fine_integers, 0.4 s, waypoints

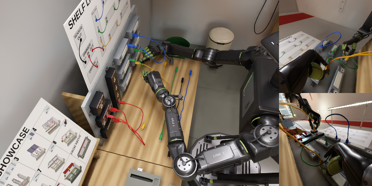R 663 -241 98, 70 66 -27, -13 50 86, 15, tips 15 26 124, 15 68 125, 7 43 75, -10 40 66, -21 39 60. L 584 -57 179, 76 -40 -52, -14 67 -73, 1, tips 15 -36 124, 16 -58 126, 7 -45 63, -10 -43 56, -22 -42 50. Base. Camera 365 675 1066, 20 -56 -80, -96 -28 -5
66284,-24122,9785,3563,20262,12421,1479,1473,2583,12411,1485,6817,12503,664,4308,7455,-960,4019,6563,-2141,3914,5989,58429,-5719,17907,-5819,21708,-8628,97,1468,-3573,12412,1568,-5807,12584,653,-4533,6259,-989,-4282,5602,-2205,-4237,5041,0,0,0

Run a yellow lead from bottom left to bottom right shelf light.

62004,-27705,10571,3979,21422,10913,561,1581,3340,12312,1593,6078,12414,664,4312,7361,-965,4020,6564,-2141,3914,5889,59524,-7874,15533,-5785,21597,-9326,0,1648,-5154,11835,1831,-4142,11934,640,-4515,6182,-1002,-4284,5614,-2166,-4239,5038,3,4,0
